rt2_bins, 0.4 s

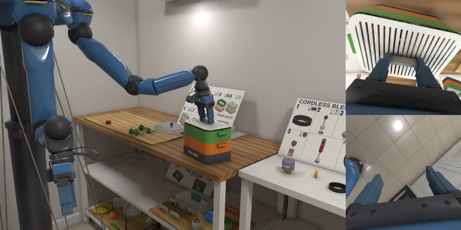R 288 -536 84, 19 -29 -94, 27 -90 33, 94. L 694 124 179, 17 12 -98, -56 83 0, 55. Base. Camera 629 -1308 530, -6 97 -22, 100 7 0

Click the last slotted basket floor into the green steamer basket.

0 128 128 128 128 128 128 0 128 128 116 128 128 128 131 128 128 128
